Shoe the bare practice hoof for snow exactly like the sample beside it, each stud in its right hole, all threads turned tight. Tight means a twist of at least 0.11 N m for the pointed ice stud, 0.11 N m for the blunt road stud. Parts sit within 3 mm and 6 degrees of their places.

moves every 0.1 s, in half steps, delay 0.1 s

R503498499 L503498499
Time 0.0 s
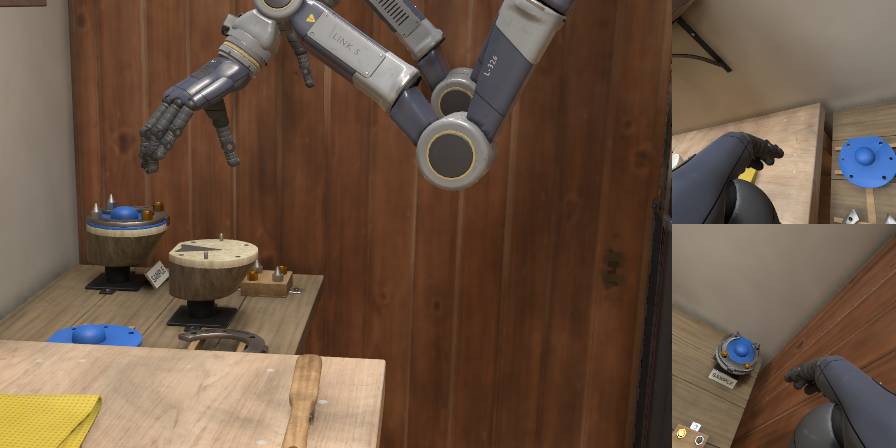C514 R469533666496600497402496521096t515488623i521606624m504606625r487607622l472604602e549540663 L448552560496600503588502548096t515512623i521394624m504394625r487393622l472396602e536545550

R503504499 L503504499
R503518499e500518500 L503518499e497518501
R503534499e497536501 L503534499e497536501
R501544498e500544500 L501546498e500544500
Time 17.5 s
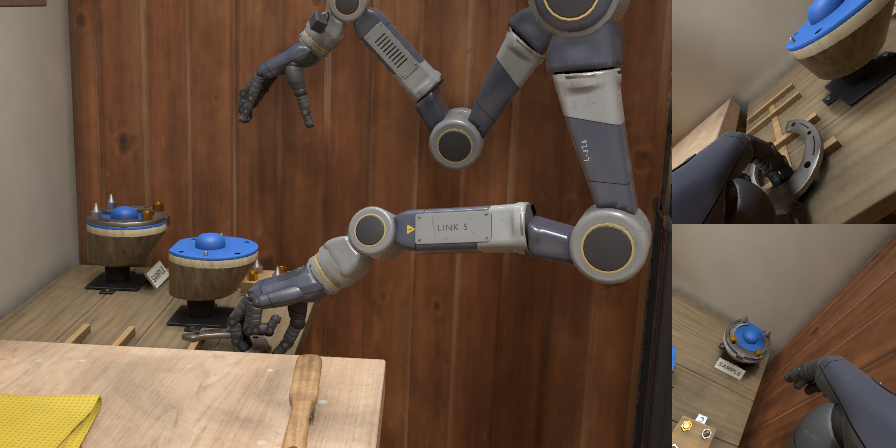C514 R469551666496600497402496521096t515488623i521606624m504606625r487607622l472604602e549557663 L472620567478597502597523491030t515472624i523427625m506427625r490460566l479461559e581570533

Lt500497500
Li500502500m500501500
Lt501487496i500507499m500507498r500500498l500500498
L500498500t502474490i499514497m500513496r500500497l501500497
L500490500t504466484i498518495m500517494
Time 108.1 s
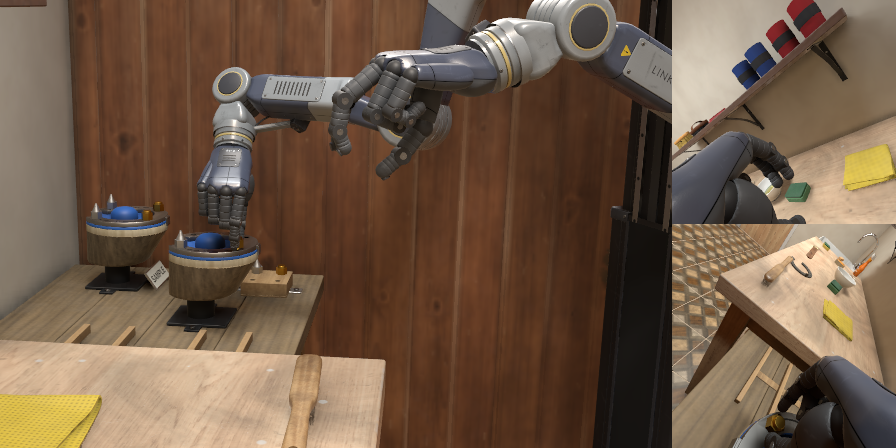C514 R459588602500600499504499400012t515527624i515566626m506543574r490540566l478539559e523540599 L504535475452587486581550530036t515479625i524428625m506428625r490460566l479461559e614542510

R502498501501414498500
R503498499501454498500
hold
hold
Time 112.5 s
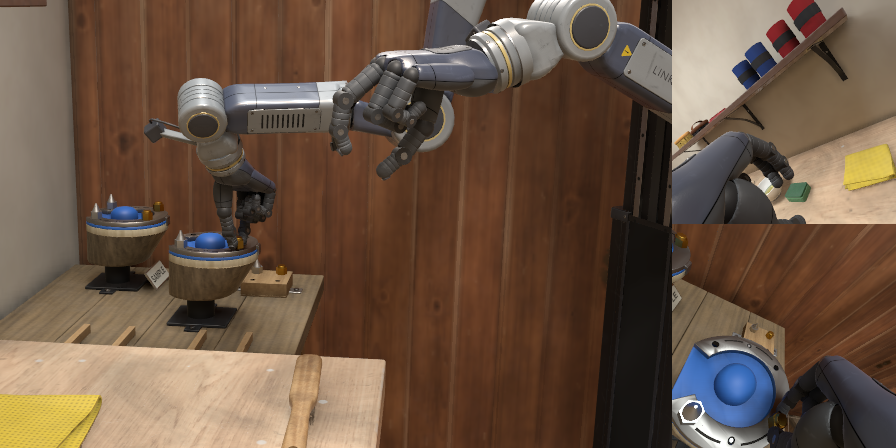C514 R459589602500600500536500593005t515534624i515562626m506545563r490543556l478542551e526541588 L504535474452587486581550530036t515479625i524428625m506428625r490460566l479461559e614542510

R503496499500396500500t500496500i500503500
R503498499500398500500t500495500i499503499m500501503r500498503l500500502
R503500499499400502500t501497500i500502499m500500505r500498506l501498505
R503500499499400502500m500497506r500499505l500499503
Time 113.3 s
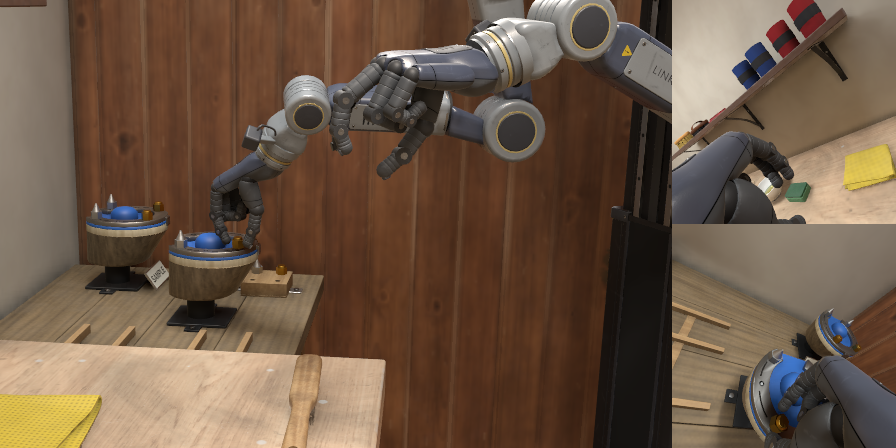C514 R459588601501600499408501540013t515527624i515567625m507543571r490541562l479539557e560544602 L504535475452587486581550530036t515479625i524428625m506428625r490460566l479461559e614542510

R503500504499422502500r500500502
R504500502499424502500m500500502r500500502
R502500501499422502500r500500502
R503500499500418500500
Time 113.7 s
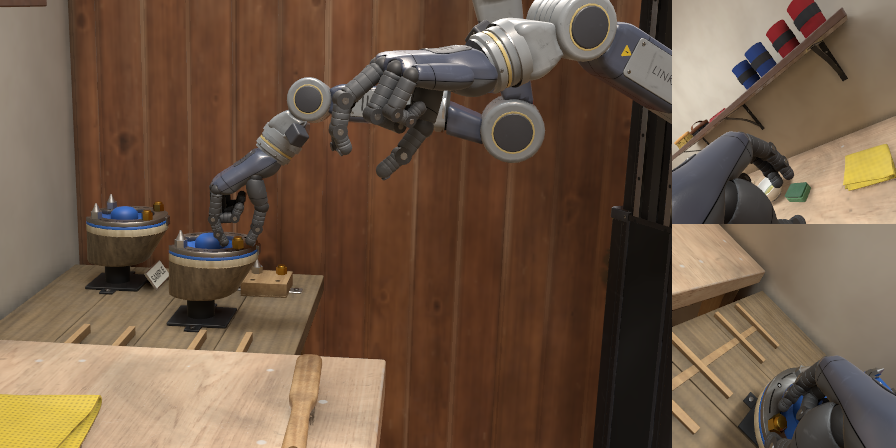C514 R459588602501600500402501482013t515527624i515567625m507544573r490541564l479539559e560544601 L504535475452587486581550530036t515479625i524428625m506428625r490460566l479461559e614542510

R503498499500412500500
R502498501500404500500
R500498500499398502500
R502498501499398502500
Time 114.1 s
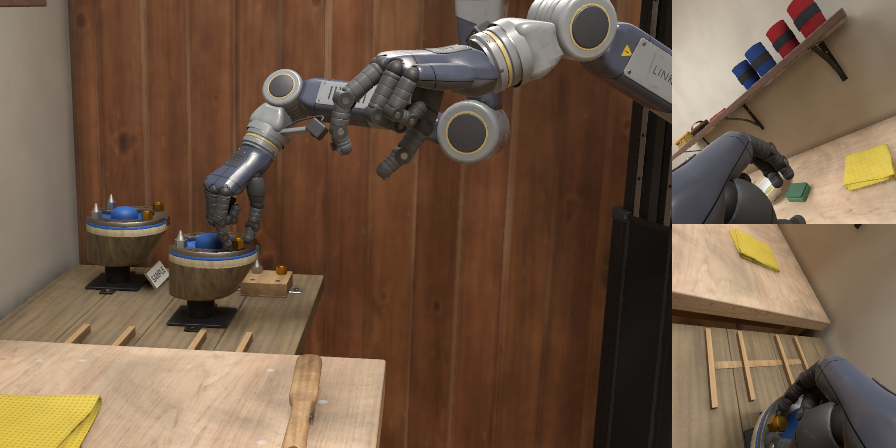C514 R459589602501600500434500425013t515527624i515567625m507544575r490541566l479539559e543545596 L504535475452587486581550530036t515479625i524428625m506428625r490460566l479461559e614542510

R504498502500398500500
R504500502503398499500
R502498501502398501500
R502498501500398500500
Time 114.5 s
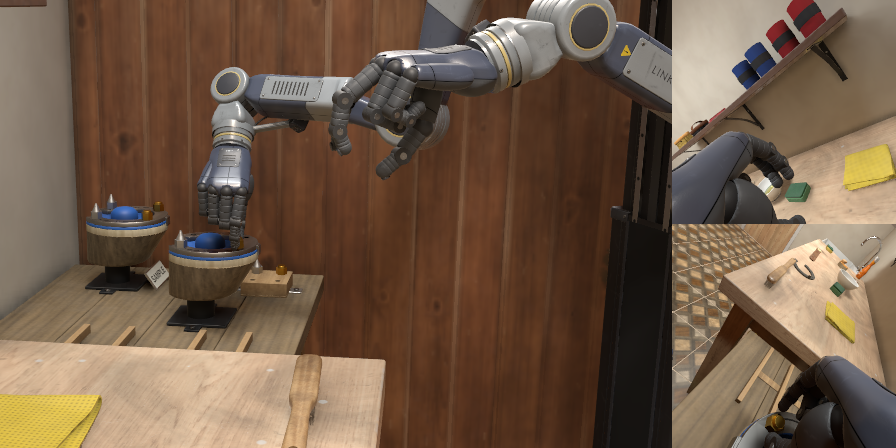C514 R459589602500600500507500400013t515527624i515567625m507544575r490541566l479539559e522540599 L504535475452587486581550530036t515479625i524428625m506428625r490460566l479461559e614542510

R504498502500418500500
R504498502500460500500
hold
hold
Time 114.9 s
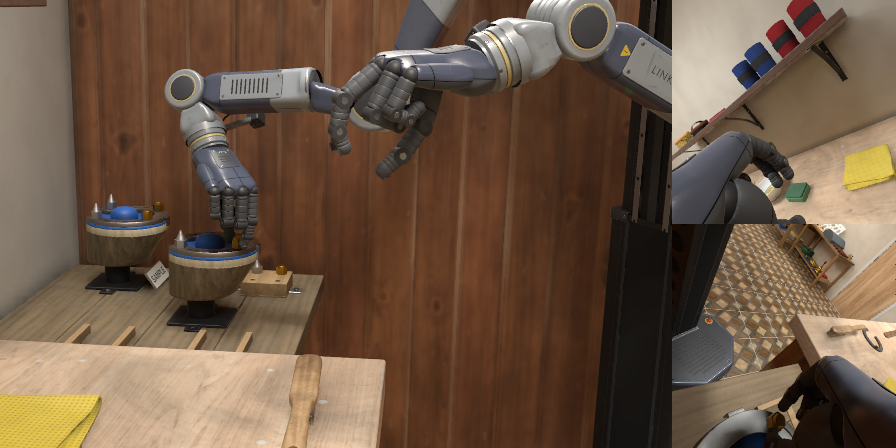C514 R459589602500600499559499420013t515527624i515567625m507544575r490541566l479539559e512535602 L504535475452587486581550530036t515479625i524428625m506428625r490460566l479461559e615542510

R503500499t500501501i500498501
R503500499500502500500t500503501i500497501
R501500498500504500500t500504500i500496500
R501500498500508500500t500505500i501493500
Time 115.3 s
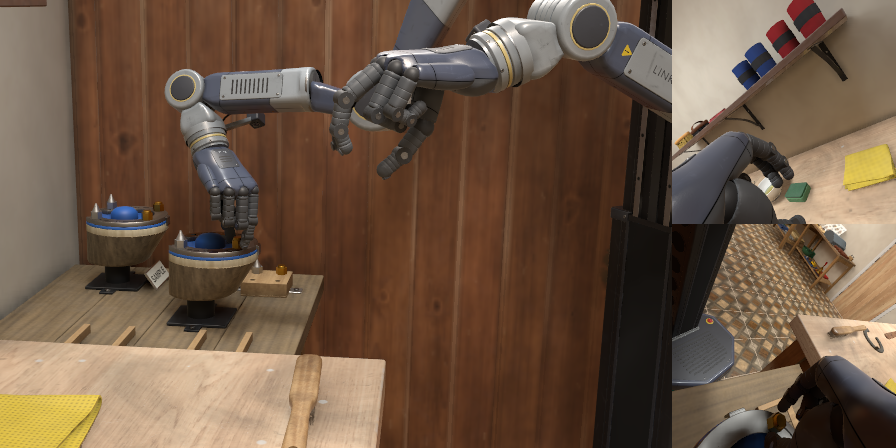C514 R459589602500600499559499419011t515528625i515565626m507544575r490541566l479539559e512535602 L504535475452587486581550530036t515479625i524428625m506428625r490460566l479461559e615542510

R503500499500518500500t500505500i501493500
R503500499500532500500t500504500
R503500499502562501500t500504499i500494498m500500499
R503502499502592501500t501512496i501488495m500500497r500500498l500500498
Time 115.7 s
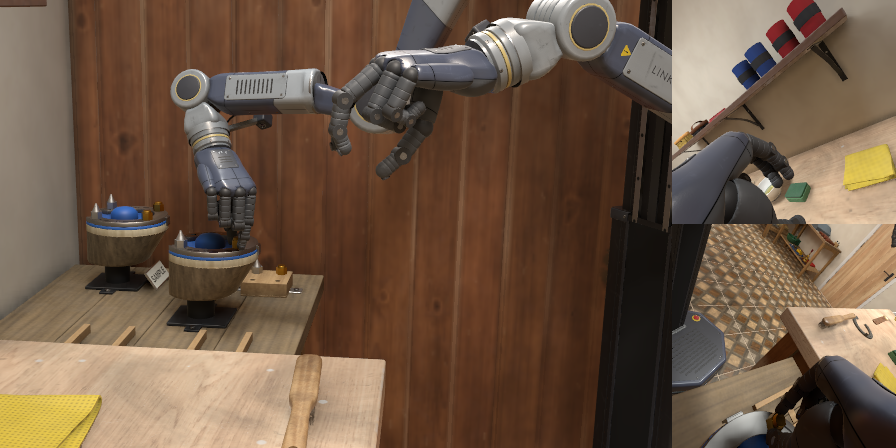C514 R459589602501600499547499412006t515532625i516561627m507544575r490541566l479539559e514536602 L504535475452587486581550530036t515479625i524428625m506428625r490460566l479461559e615542510

R503500499500606500500t503519493i503481492r500500497
R502500501500610500500t503521492m500500497l501500497
R503500499500610500500t503522492i503481492m500500497r500500497
R504498500499608502500t503521493m500500497r500500497l501501498
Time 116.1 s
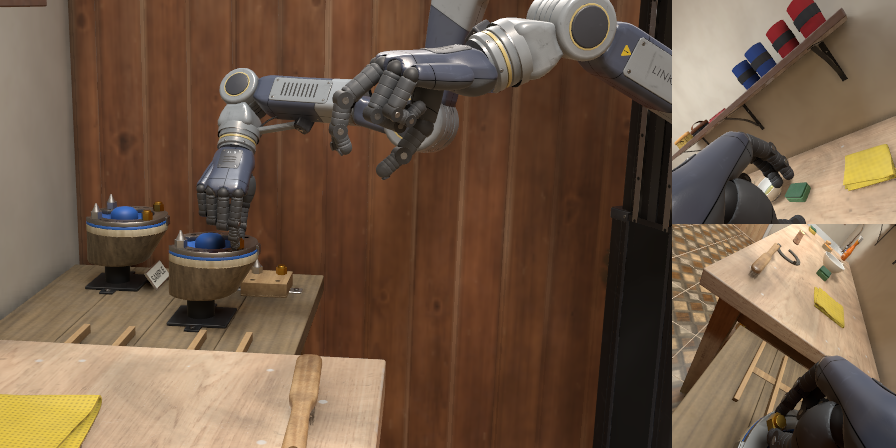C514 R458589602501600500473500404004t514532624i516559625m507544572r490541563l479539557e530543597 L504535475452587486581550530036t515479625i524428625m506428625r490460566l479461559e614542510

R504498497499602502500m500500497l500500498
R504500497500594500500t504521493m500500497r500500497l500500498
R504500497502586501500
R504500497502580501500t505520493m500500497r500501497l500501498
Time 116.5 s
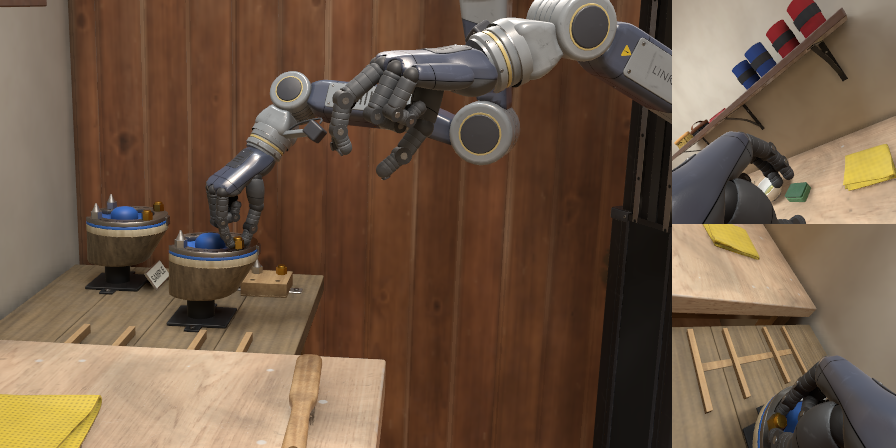C514 R459589602501600500413501451004t513533624i516559625m507544568r490541560l479540555e553545598 L504535475452587486581550530036t515479625i524428625m506428625r490460566l479461559e614542510

R502498496500576500500
R503498495500574500500m500500497l500501498
R503500495502574501500m500500497r499501498
R503500495502576501500
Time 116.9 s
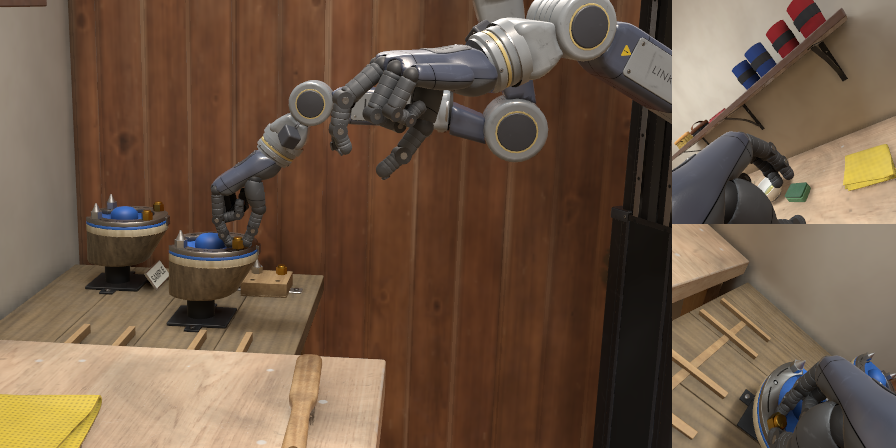C514 R459589602501600499400501508004t514533624i516559625m507544565r491541557l479541552e562544602 L504535475452587486581550530036t515479625i524428625m506428625r490460566l479461559e614542510

R501498494500584500500
R500498496500592500500
R500498496503600499500
R500498496503606499500
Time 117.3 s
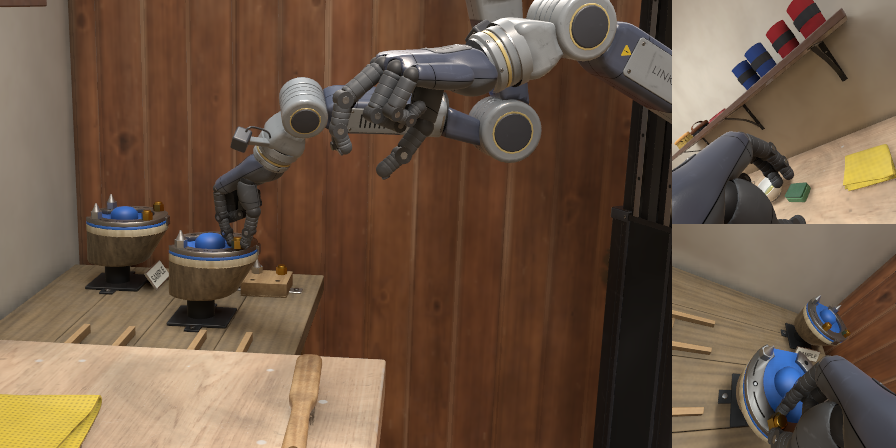C514 R459589602500600499425501566004t514533624i516560625m507544563r490542556l478541551e556545602 L504535475452587486581550530036t515479625i524428625m506428625r490460566l479461559e614542510

R499498497501610498500
R499498497501610498500
R499498497501608498500
R499498497501608498500
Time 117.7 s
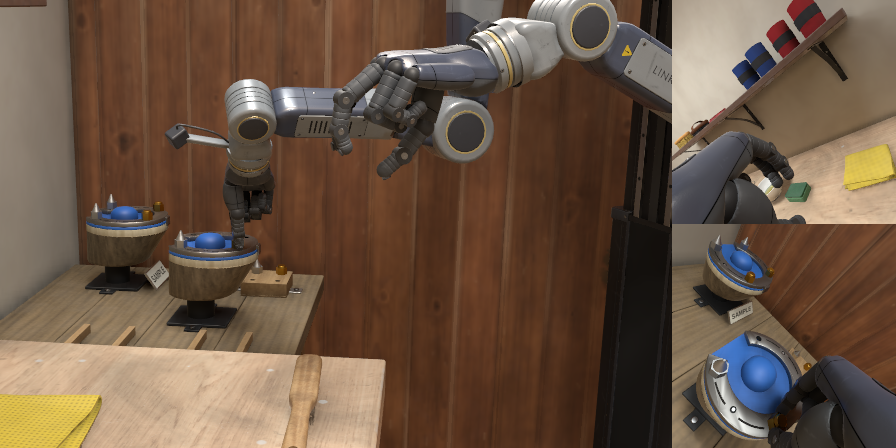C514 R459589602500600499498501600004t514533624i516560625m507544563r490542556l478541551e536544593 L504535475452587486581550530036t515479625i524428625m506428625r490460566l479461559e614542510

R499496497501580498500
R499496497499536497500t506520493m500501500r500501500l500501499
hold
R499496497500500500500
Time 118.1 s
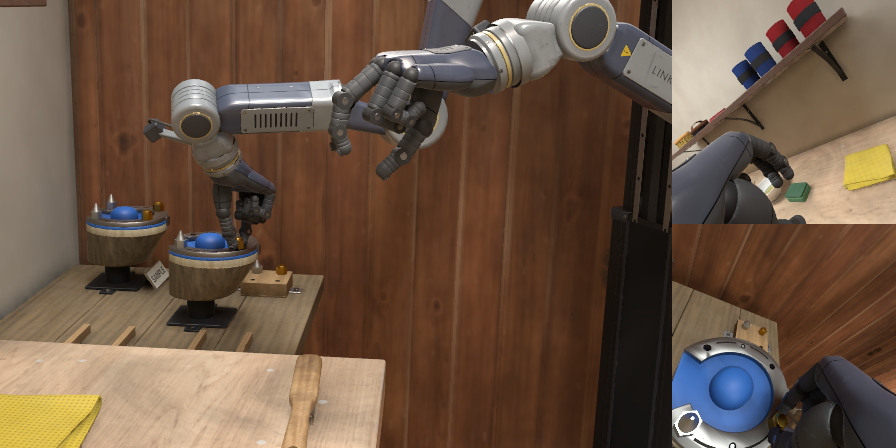C514 R459589602501600500552500585003t514534624i515560625m507545563r490542556l478541551e522539587 L504535475452587486581550530036t515479625i524428625m506428625r490460566l479461559e614542510

hold
Rt504518493i504481493
R498496499500496500500t501509497i501490497
R498496499499490502500t499500500i499500500
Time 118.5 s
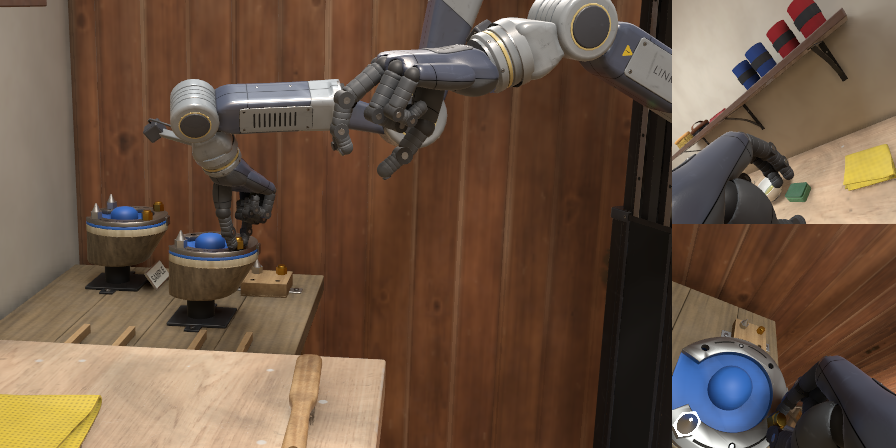C514 R459589602501600500553500585004t516534624i516560626m507545563r490543556l478542551e522539587 L504535475452587486581550530036t515479625i524428625m506428625r490460566l479461559e614542510

R497496501499462502500t499498500i499501500
R497496501500424500500t500497500i500502499
R500496500500404500500t500496500i500502499
R503498499500398500500t500495500i500503499m500499503r500499502l500499502
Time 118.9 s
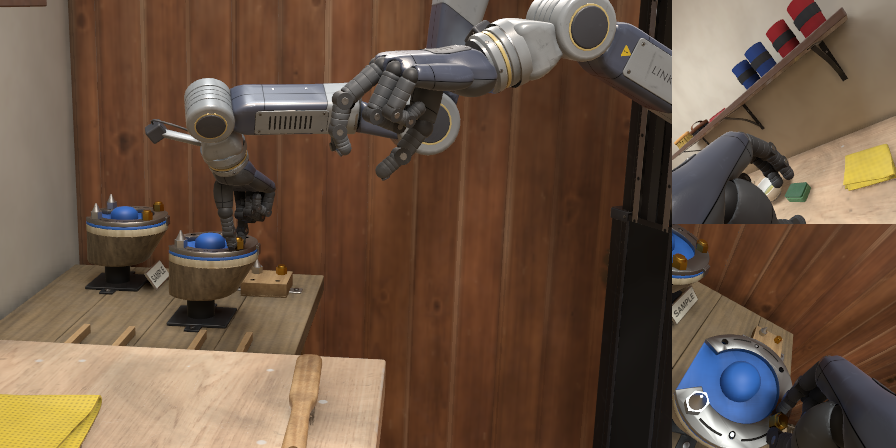C514 R458589602500600500525500597007t515532624i515564626m507545563r490543556l478542551e529542590 L504535475452587486581550530036t515479625i524428625m506428625r490460566l479461559e614542510

R503498499500398500500i500503500r500497504l500499503
R503500499500400500500t500498500i500502500m499499507r500498506l501498506
R503500499500400500500m499500505r500499504l501499504
R503500499499400502500m500500503
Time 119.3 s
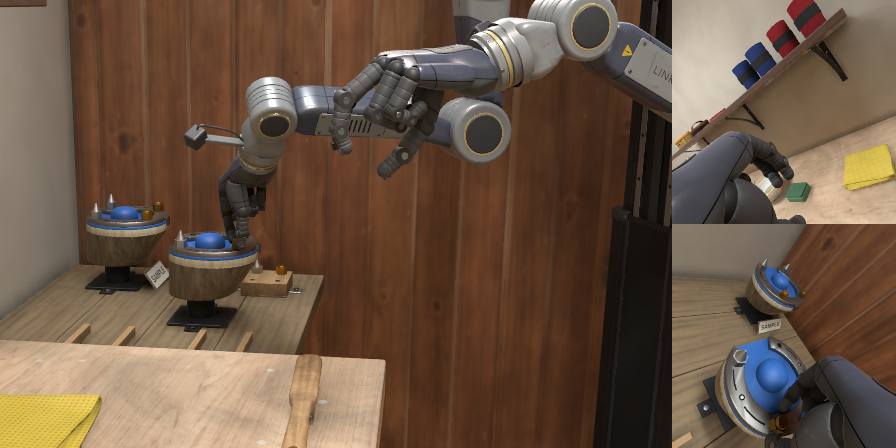C514 R458589602501600500450501586013t515527624i515567625m507544566r490540560l478541554e548545599 L504535475452587486581550530036t515479625i524428625m506428625r490460566l479461559e614542510

R502500501499404502500i500499500m500500502r500500502l500500502
R504500502499412502500m500500502r500500502
R504500502500418500500m500500502r500500502
R501500503500422500500m500500502r500500502l500500501
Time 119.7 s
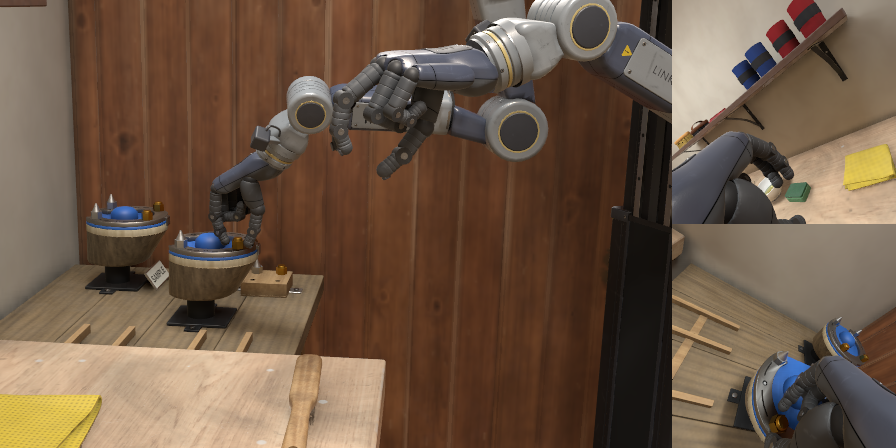C514 R459589601501600500405501531013t515527624i515567625m506544570r490540563l478540557e561544602 L504535475452587486581550530036t515479625i524428625m506428625r490460566l479461559e614542510

R501500503499424502500m500500502r500500502
R502500501499424502500m500500502l501500501
R502498501500420500500m500500502
R502498501500414500500
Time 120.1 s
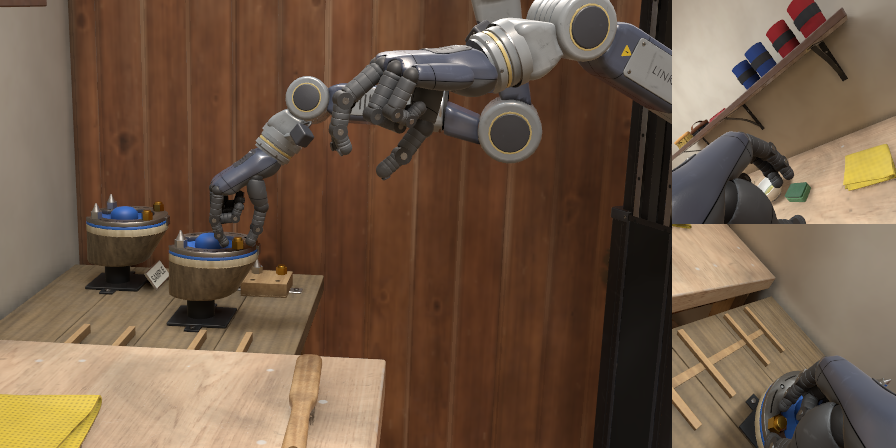C514 R459589602501600500404500473013t515527624i515567625m506543573r490540566l478540558e559545600 L504535475452587486581550530036t515479625i524428625m506428625r490460566l479461559e614542510

R503498499499406502500l500499501
R503498499499400502500
R502498501500398500500e387484491
R502500501501398498500
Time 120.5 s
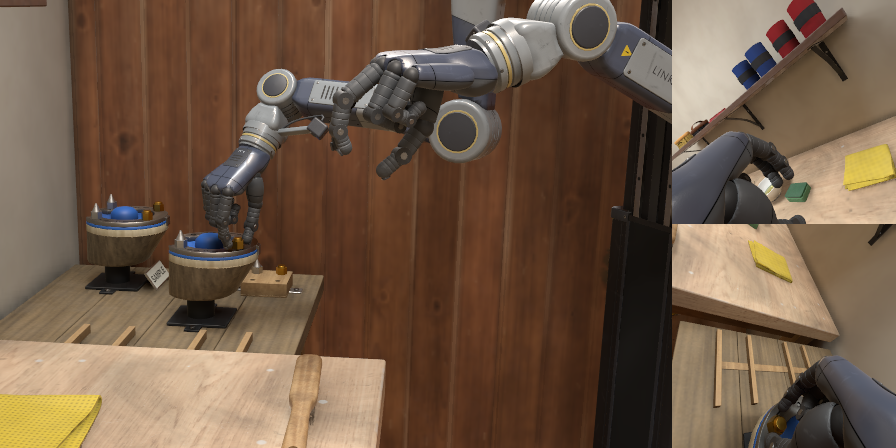C514 R459589602500600500444499417013t515527624i515567625m507543574r490540566l479539559e540545596 L504535475452587486581550530036t515479625i524428625m506428625r490460566l479461559e614542510

R503500499500398500500
R503498504502398501500
R503498504502398501500
R504498502501406498500
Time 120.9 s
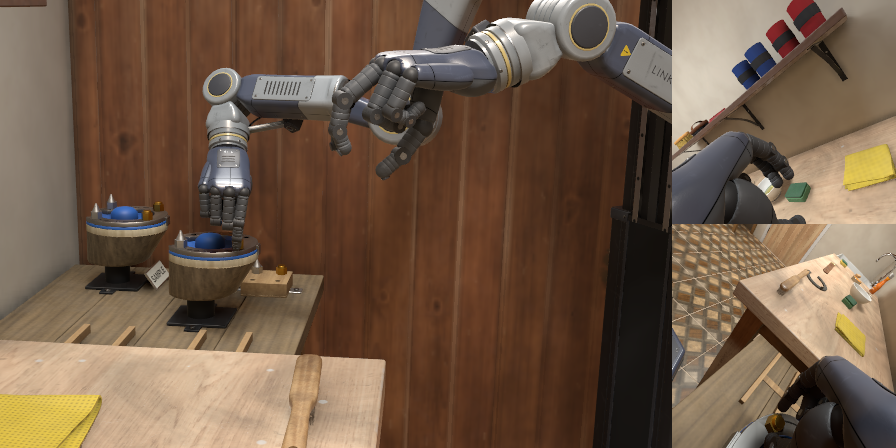C514 R459589602500600499518499402013t515527624i515567625m507543574r490540566l479539560e519539599 L504535475452587486581550530036t515479625i524428625m506428625r490460566l479461559e615542510

R504498502501442498500
hold
hold
hold
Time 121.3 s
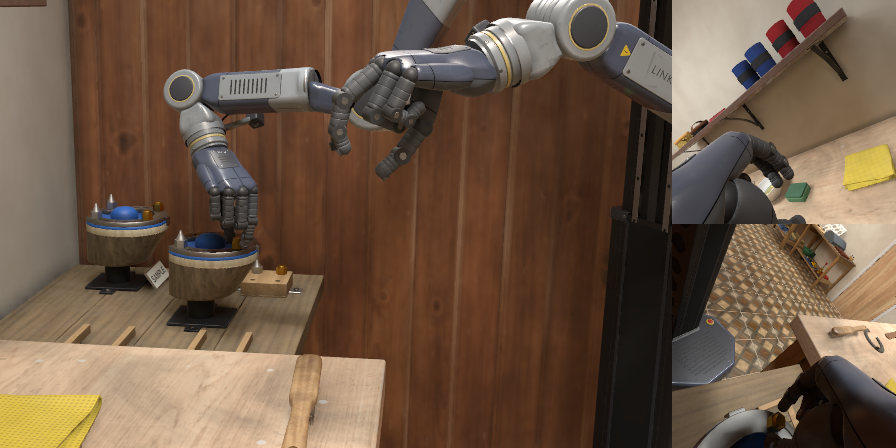C514 R459589602501600500560499420013t515527624i515567625m507543574r490540566l479539560e511535602 L504535475452587486581550530036t515479625i524428625m506428625r490460566l479461559e615542510

R503500499500506500500t500504500i500496500
R501500498500512500500
R501500498500510500500t500504500i500495500
R501500498499510502500t499504500i500495500
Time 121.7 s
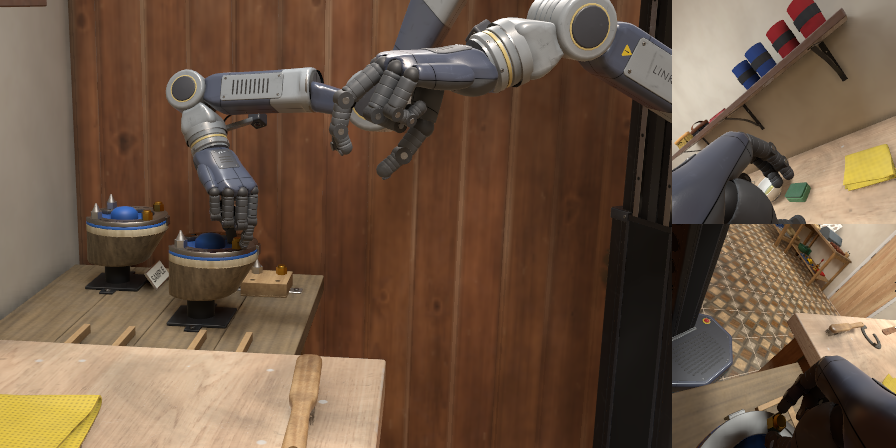C514 R459589602501600500556499417009t515530624i515564625m507543574r490540566l479539560e512535602 L504535475452587486581550530036t515479625i524428625m506428625r490460566l479461559e615542510

R503500499499518502500i500495500
R504500500500530500500t499500500i500499500
R503500499502562501500t501507498i501493498m500500499r500500499l500500499
R501500498502592501500t503515495i503486495m500500497r500500497l501500497
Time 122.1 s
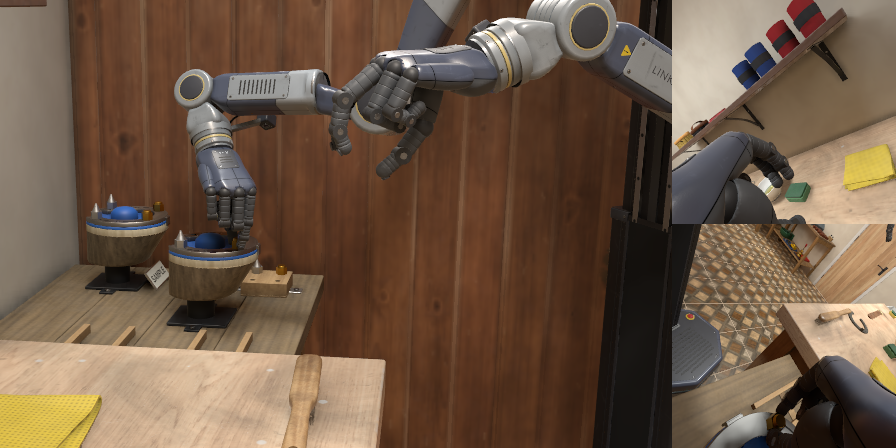C514 R459589602500600499543499410006t514531625i515561626m507543574r490540566l479539560e514537601 L504535475452587486581550530036t515479625i524428625m506428625r490460566l479461559e615542510

R503500499500604500500t504520493i504481492
R504500500500608500500i503482493m500500497r500500497l501501497
R505498498500608500500t504520493i502482493m500500497r500500497l501501497
R505498498500606500500m500500497
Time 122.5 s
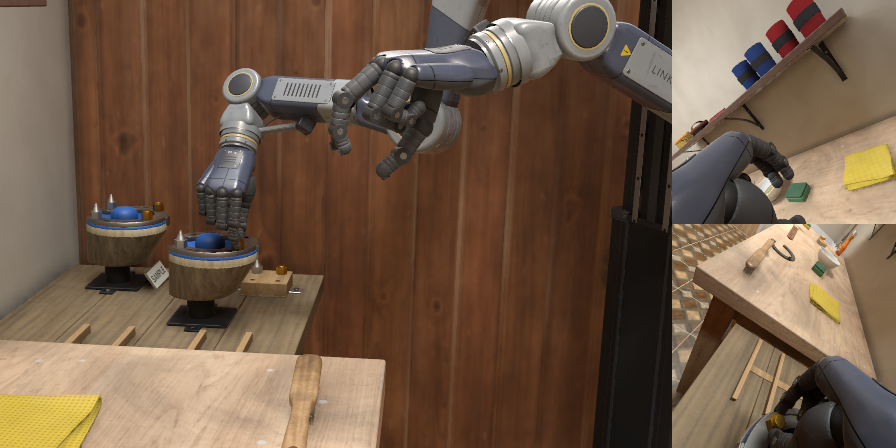C514 R458589602500600500469500405004t514533624i518559625m507544571r490540563l479539557e531543596 L504535475452587486581550530036t515479625i524428625m506428625r490460566l479461559e615542510

R504498497500600500500t505520493m500500497r500500497l500500498
R505500496500594500500m500500497l500500498
R505500496500586500500t506520493m500500497r500501497l500500498
R505498496499580502500
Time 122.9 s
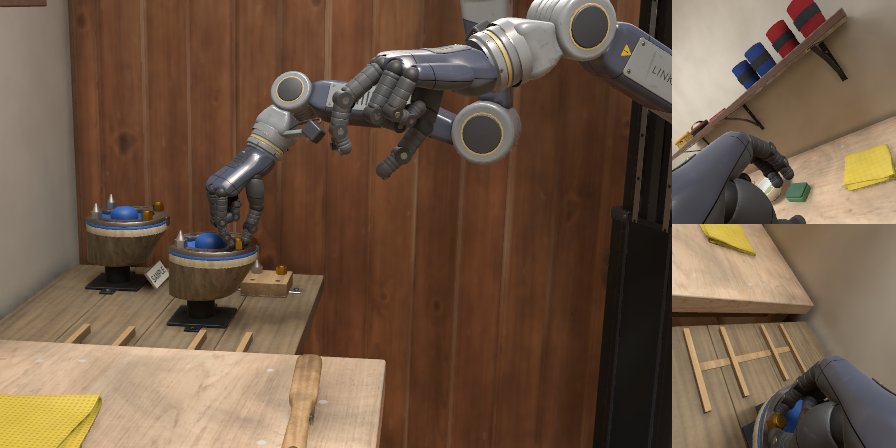C514 R459589602501600500411501454003t513533624i517559625m507544567r490540559l479540554e554545598 L504535475452587486581550530036t515479625i524428625m506428625r490460566l479461559e614542510

R504498493502576501500m500500497r500501498l500501498
R504498493502576501500
R502498492500576500500
R502500492500578500500t506519493m500501499r499501499l500501499
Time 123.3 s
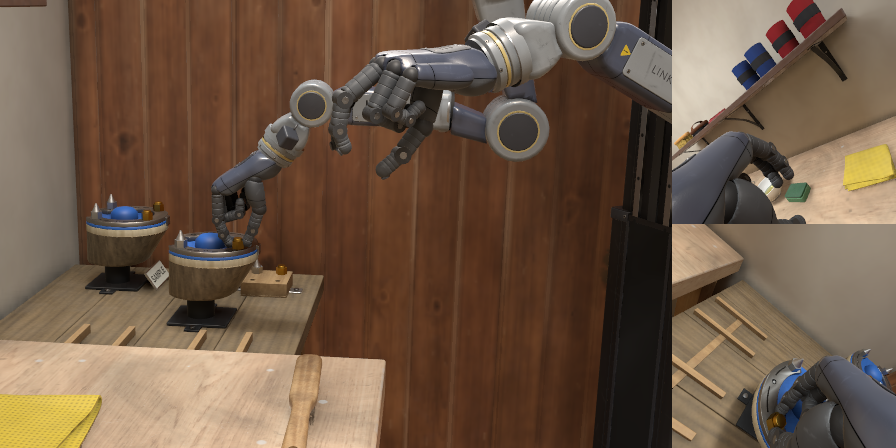C514 R459589603501600500401501512003t514533624i517560625m507544564r490541557l479541551e562544603 L504535475452587486581550530036t515479625i524428625m506428625r490460566l479461559e614542510

R501498494500586500500
R499498493503594499500
R499498493503600499500
R499498493501604498500
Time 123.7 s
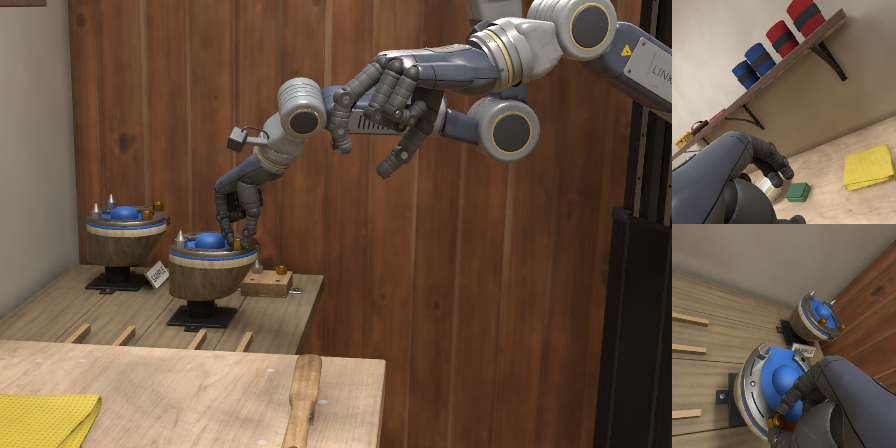C514 R459589603500600499429501570004t514534624i517560625m507545563r490542556l478542551e555545601 L504535475452587486581550530036t515479625i524428625m506428625r490460566l479461559e614542510

R498498495501608498500
R497498496501608498500t507519493r500501500
R497498496501608498500
R497498496501606498500
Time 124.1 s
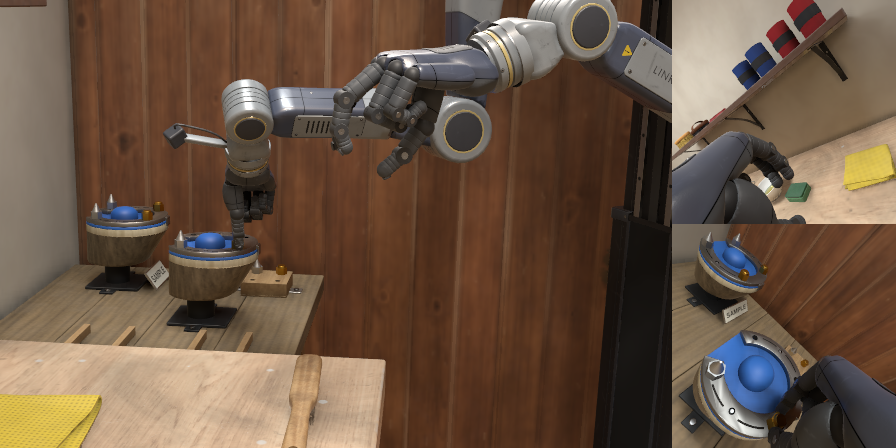C514 R459589602500600499502501600004t514534624i517560625m507545563r490542556l478542551e535544592 L504535475452587486581550530036t515479625i524428625m506428625r490460566l479461559e614542510

R497496496501570498500
R496496498498526499500
hold
R496496498500500500500
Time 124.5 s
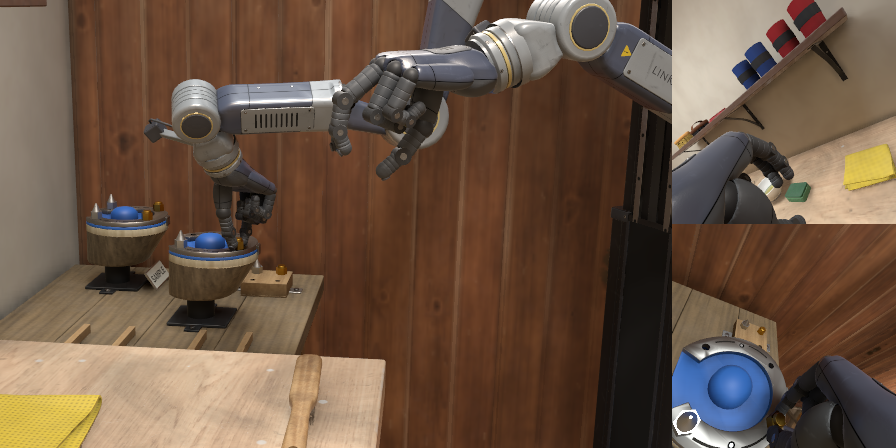C514 R459589602500600500552500585003t516534624i516560626m507545563r490543556l478542550e522539586 L504535475452587486581550530036t515479625i524428625m506428625r490460566l479461559e614542510

hold
hold
R496496500500492500500t504515495i502483494
R496496500500480500500t502506498i501493498
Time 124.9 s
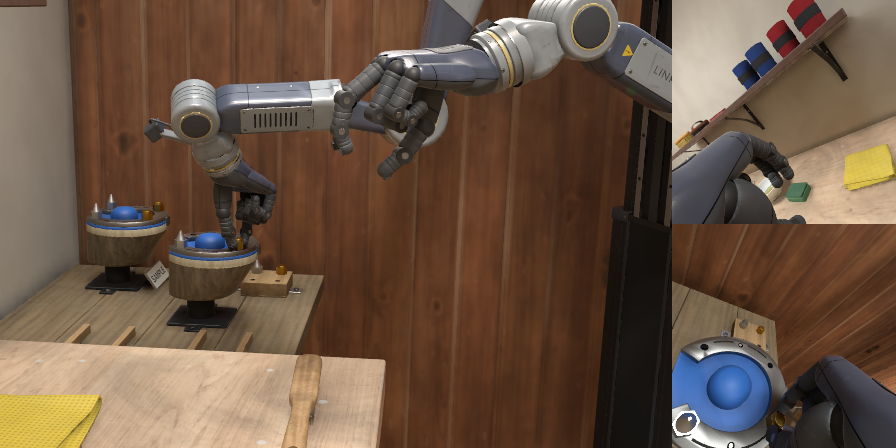C514 R459589602500600500553500585003t517534624i516560626m507545563r490543556l478542550e522539586 L504535475452587486581550530036t515479625i524428625m506428625r490460566l479461559e614542510

R496496500499448502500t500499500i500501500
R496496500497414501500t500498500i501502500
R498496499500400500500t500497500i501502500
R501496498500398500500t500495500i500502499
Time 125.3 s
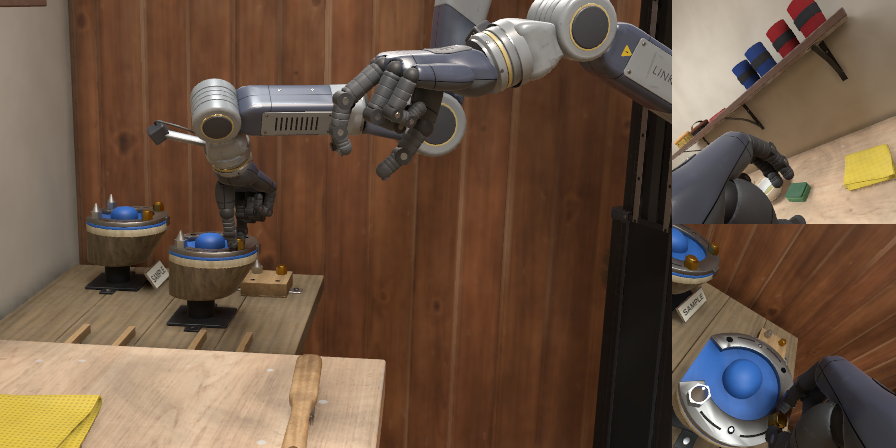C514 R459589602500600499518501598006t517533624i516564626m507545563r490543556l478542550e531542590 L504535474452587486581550530036t515479625i524428625m506428625r490460566l479461559e614542510

R503498499500398500500
R503500499500398500500i500502500m500500502r500499501l500499501
R503500499500398500500t499499500i499501500m500499506r500499504l501497503
R504500500499400502500l500499504
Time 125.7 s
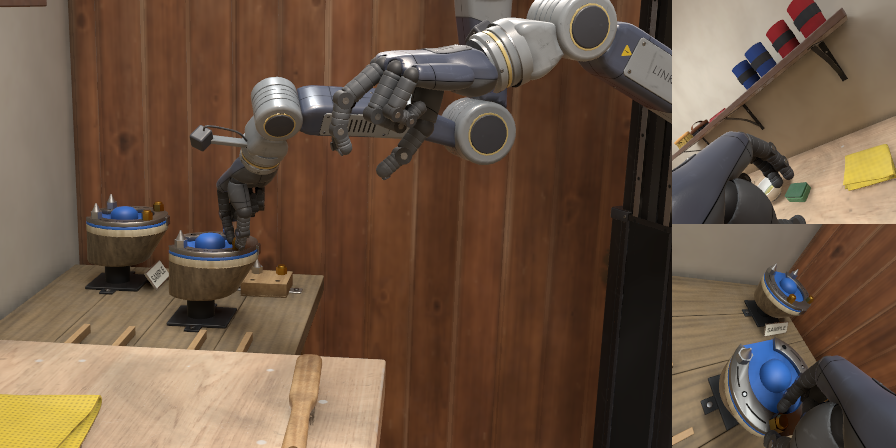C514 R458589602501600499443501582012t517528624i516566625m507545563r490542556l478541551e550545599 L504535475452587486581550530036t515479625i524428625m506428625r490460566l479461559e614542510

R504500502499408502500t498499501m500500506r500499507l500499503
R503500504499416502500m500500502l500500505
R501500503499420502500m500500502r500499505
R501500503500424500500m499500502r500500502l501500504
